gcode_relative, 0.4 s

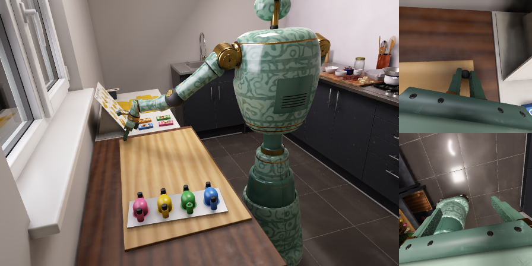R 435 -279 104, 0 0 -100, 0 -100 0, 110. L 348 762 34, 12 48 -87, 97 -25 0, 18. Base. Camera -1223 703 695, 89 -22 -40, -27 -96 -6

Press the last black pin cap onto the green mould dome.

T2 G91 G1 X-36.8 Y-9.2 Z58.7 A0.1 B0.0 C5.0 S7.6
